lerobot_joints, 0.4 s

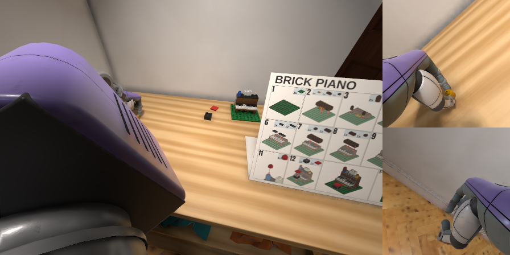R joints 49 124 4 97 -82 77 -131, 454 -490 327, 0 0 -100, 76 -65 0, 7, tips 17 31 107, 18 63 108, 6 44 74, -10 40 66. L joints -33 43 78 105 71 -60 8, 225 651 21, 0 0 -100, -79 -62 0, 5, tips 15 -31 125, 16 -58 126, 6 -44 74, -10 -40 65. Torso joints 262. Base. Head 60 40. Camera 171 74 393, 38 66 -64, 87 -50 0
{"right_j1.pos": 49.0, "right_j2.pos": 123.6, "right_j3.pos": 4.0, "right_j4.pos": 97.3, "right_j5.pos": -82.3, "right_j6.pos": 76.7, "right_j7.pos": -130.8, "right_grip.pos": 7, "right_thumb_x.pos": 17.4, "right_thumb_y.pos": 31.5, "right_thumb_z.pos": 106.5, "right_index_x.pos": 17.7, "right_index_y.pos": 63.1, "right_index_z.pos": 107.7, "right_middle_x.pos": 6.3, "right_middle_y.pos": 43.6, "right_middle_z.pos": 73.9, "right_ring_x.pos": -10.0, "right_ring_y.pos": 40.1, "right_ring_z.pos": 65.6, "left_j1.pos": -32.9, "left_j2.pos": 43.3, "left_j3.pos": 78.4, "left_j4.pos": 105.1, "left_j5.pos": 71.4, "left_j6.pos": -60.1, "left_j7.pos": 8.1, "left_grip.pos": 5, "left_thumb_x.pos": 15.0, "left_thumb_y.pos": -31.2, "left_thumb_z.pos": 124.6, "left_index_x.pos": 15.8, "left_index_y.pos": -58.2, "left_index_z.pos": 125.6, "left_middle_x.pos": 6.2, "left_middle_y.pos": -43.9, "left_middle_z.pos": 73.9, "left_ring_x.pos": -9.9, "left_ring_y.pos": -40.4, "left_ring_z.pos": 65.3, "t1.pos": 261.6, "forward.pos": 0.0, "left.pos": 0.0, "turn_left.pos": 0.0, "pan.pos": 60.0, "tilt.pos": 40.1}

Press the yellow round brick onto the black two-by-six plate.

{"right_j1.pos": 49.0, "right_j2.pos": 123.6, "right_j3.pos": 4.0, "right_j4.pos": 97.3, "right_j5.pos": -82.3, "right_j6.pos": 76.7, "right_j7.pos": -130.8, "right_grip.pos": 7, "right_thumb_x.pos": 17.4, "right_thumb_y.pos": 32.3, "right_thumb_z.pos": 106.5, "right_index_x.pos": 17.6, "right_index_y.pos": 62.9, "right_index_z.pos": 107.5, "right_middle_x.pos": 6.3, "right_middle_y.pos": 43.7, "right_middle_z.pos": 74.2, "right_ring_x.pos": -10.0, "right_ring_y.pos": 40.3, "right_ring_z.pos": 65.4, "left_j1.pos": -33.8, "left_j2.pos": 44.5, "left_j3.pos": 81.0, "left_j4.pos": 107.0, "left_j5.pos": 71.1, "left_j6.pos": -62.9, "left_j7.pos": 10.7, "left_grip.pos": 0, "left_thumb_x.pos": 16.2, "left_thumb_y.pos": -48.3, "left_thumb_z.pos": 119.0, "left_index_x.pos": 18.8, "left_index_y.pos": -43.2, "left_index_z.pos": 119.5, "left_middle_x.pos": 6.3, "left_middle_y.pos": -44.0, "left_middle_z.pos": 68.7, "left_ring_x.pos": -9.9, "left_ring_y.pos": -40.4, "left_ring_z.pos": 60.0, "t1.pos": 261.6, "forward.pos": 0.1, "left.pos": 0.0, "turn_left.pos": 0.0, "pan.pos": 59.9, "tilt.pos": 40.1}
